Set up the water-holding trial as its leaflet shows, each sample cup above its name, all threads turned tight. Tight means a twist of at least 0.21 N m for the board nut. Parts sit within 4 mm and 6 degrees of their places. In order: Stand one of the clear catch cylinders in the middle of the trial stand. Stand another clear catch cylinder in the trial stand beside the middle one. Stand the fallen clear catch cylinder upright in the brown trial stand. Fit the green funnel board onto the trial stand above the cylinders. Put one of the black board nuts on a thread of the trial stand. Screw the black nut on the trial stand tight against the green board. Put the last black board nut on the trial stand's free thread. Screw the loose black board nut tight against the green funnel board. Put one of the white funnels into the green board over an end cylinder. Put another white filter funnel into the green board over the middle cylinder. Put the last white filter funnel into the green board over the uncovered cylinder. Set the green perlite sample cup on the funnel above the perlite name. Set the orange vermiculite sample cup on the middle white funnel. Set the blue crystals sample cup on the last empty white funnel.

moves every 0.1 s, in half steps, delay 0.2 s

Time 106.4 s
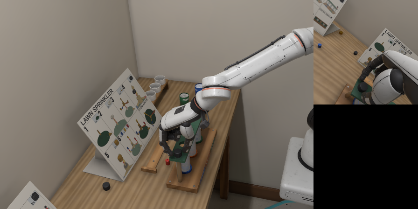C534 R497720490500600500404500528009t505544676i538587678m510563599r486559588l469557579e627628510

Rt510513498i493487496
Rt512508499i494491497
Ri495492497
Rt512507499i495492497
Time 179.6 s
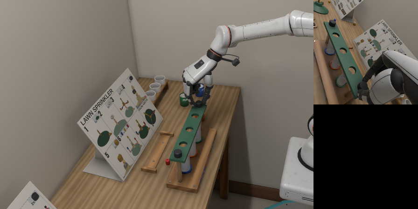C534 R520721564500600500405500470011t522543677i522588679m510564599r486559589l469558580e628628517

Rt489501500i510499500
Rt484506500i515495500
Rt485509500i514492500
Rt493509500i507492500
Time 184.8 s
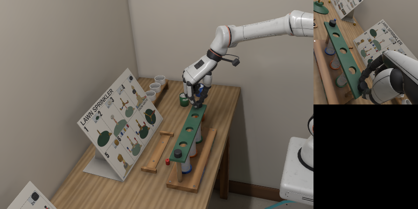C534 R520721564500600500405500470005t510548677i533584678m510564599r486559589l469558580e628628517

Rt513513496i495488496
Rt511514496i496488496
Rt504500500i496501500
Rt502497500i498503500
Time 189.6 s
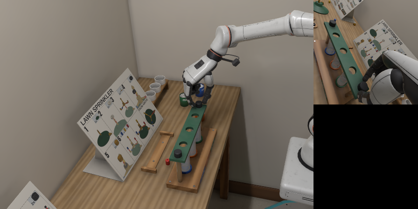C534 R520721564500600500405500470016t516540676i528591678m510564599r486559589l469558580e628628517

Rt493509500i507492500
Rt503510500i499490499
Rt509513499i493487497
Rt510512498i493488496
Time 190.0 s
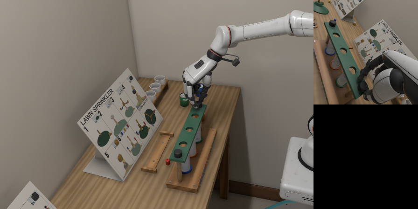C534 R520721564500600500405500470002t503550677i541582678m510564599r486559589l469558580e628628517

Rt512508499i495491497
Ri495492497
Rt513507498i494492496
Rt514508497i493492495
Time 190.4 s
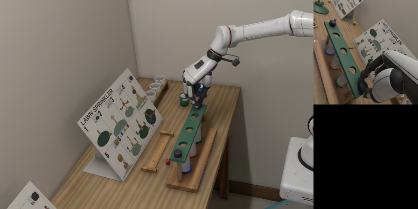C534 R520721564500600500405500470001t506550677i537581678m510564599r486559589l469558580e628628517

Rt514510497i493491496
Rt514511497i493490496
R503498500t513513496i494488496
Rt511514496i496487496
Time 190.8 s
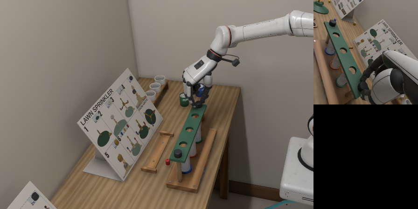C534 R520721564500600500405500470007t513546677i529586678m510564599r486559589l469558580e628628517

hold
Rt502498499i499502499
Rt501495499i500505499
Rt499496500i502504500
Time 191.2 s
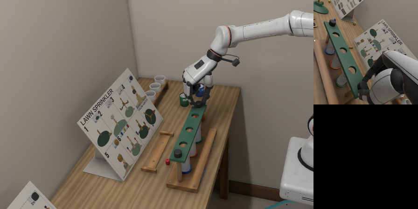C534 R520721564500600500405500470010t521544677i522588678m510564599r486559589l469558580e628628517

R501498499t492499500i507501500
Rt485504500i513496500
Rt483508500i515492500
Rt489509500i510492500
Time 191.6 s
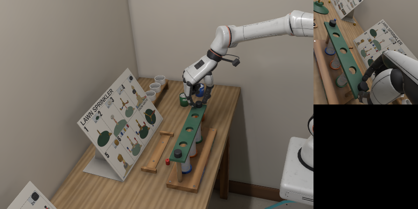C534 R521721564500600500405500470014t512542676i531590678m510564599r486559589l469558580e628628517

Rt499510499i502491499
Rt507512499i495489498
Rt511512498i494487496
Rt512508499i495491497
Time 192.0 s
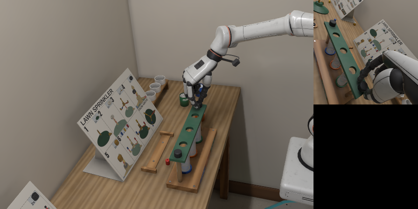C534 R521721564500600500405500470000t503551676i539580678m510564599r486559589l469558580e628628517

Rt512507499i495492497
Rt512507499i494492497
Rt513508498i493492496
Rt514509497i493491495
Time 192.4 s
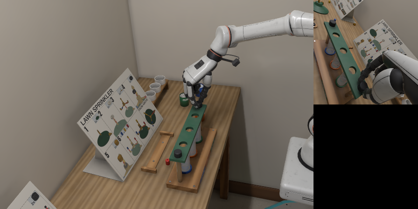C534 R520721564500600500405500470002t507550677i536582678m510564599r486559589l469558580e628628517

Rt515510497i493490496
Rt514512496i494489496
Rt512514496i495488496
Rt509514496i497487496
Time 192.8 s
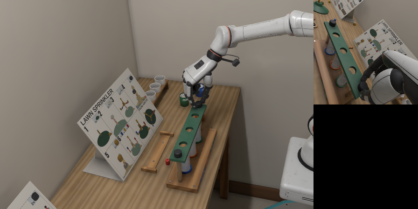C534 R520721564500600500405500470009t517545677i527587678m510564599r486559589l469558580e628628517

Rt502499500i497501500
Rt501496500i500504500
Rt500496499i501504499
Rt495498499i505502499
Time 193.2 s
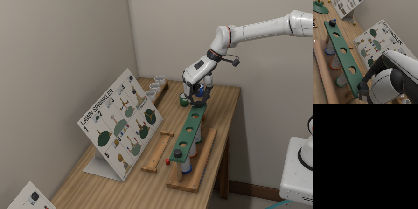C534 R520721564500600500405500470013t521542677i522589678m510564599r486559589l469558580e628628517

Rt487502500i511499500
Rt483506500i515494500
Rt486509500i513492500
Rt495509500i505491500
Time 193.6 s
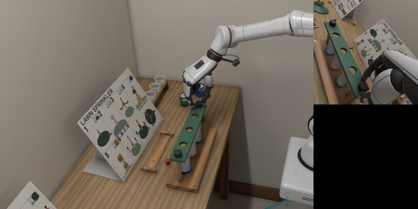C534 R521721564500600500405500470012t508543677i535589678m510564599r486559589l469558580e628628517

Rt505511499i498489498
Rt510513499i493487497
Rt512508499i494491497
hold
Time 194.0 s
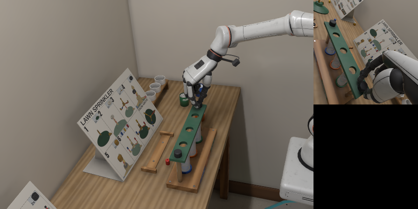C534 R521721564500600500405500470000t504552676i539579678m510564599r486559589l469558580e628628517

Rt512508499i495492497
Rt513508498i494492496
Rt514509498i493491496
Rt514510497i493490496
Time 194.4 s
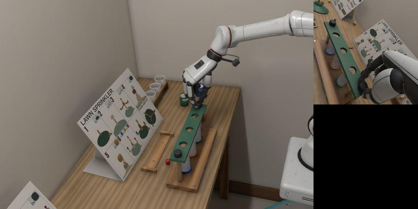C534 R520721564500600500405500470002t507550677i536582678m510564599r486559589l469558580e628628517

Rt513511496i493489495
Rt512513496i494488496
Rt511514496
Rt504500500i497501500
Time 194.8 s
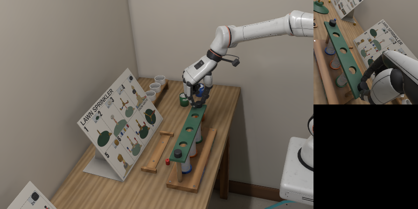C534 R520721564500600500405500470009t517545677i525587678m510564599r486559589l469558580e628628517

Rt502497499i499503499
Rt501496499i499504499
Rt498497500i503503500
Rt491500500i509500500
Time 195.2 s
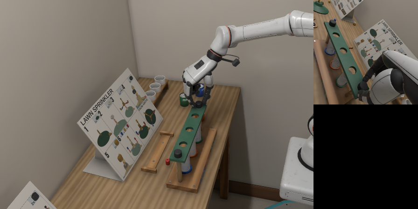C534 R520721564500600500405500470013t521542677i522590678m510564599r486559589l469558580e628628517

Rt485505500i515496500
Rt484509500i514492500
Rt491509500i508492500
Rt501510499i500490498
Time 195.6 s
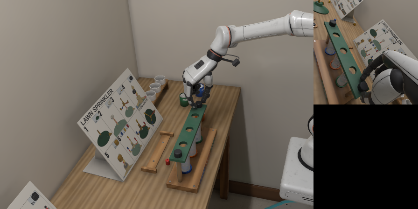C534 R521721564500600500405500470009t505545677i538587678m510564599r486559589l469558580e628628517

Rt509512499i495488497
Rt510512498i493488496
Rt511508499i494491497
Rt512507499i495492497
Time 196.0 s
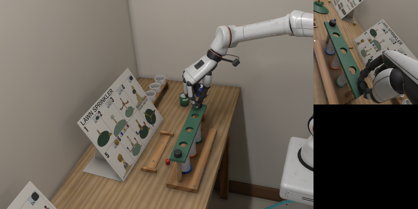C534 R521721564500600500405500470000t505552677i538580678m510564599r486559589l469558580e628628517

Rt513508499i495492497
Rt513509498i494492497
Rt514509497i493491496
Rt515510496i493490495
